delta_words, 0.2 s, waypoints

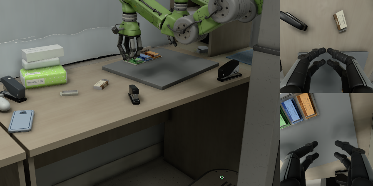R 185 506 1799, 0 100 0, 88 0 48, 44, tips 19 -30 146, 18 30 147, -18 30 147, -18 -30 146. L -38 505 1569, 0 100 0, -70 0 71, 2, tips 18 9 146, 18 -9 147, -18 -9 147, -18 9 146. Base. Camera 625, 0 39 92, 100 -1 0

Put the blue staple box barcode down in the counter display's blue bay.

done
